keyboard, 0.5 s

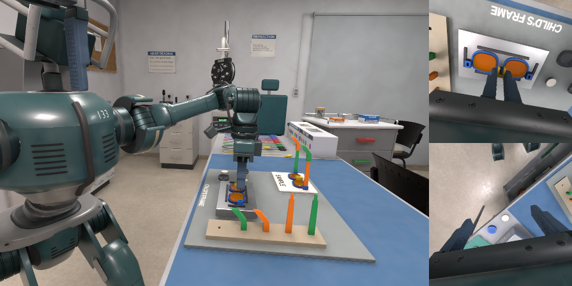R -188 -4 228, 0 100 0, 57 0 82, 110. L 75 238 577, -1 100 1, 9 0 100, 13. Base. Camera 300, 1 23 97, 100 -3 0

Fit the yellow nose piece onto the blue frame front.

L> d1 f4 s1 x13
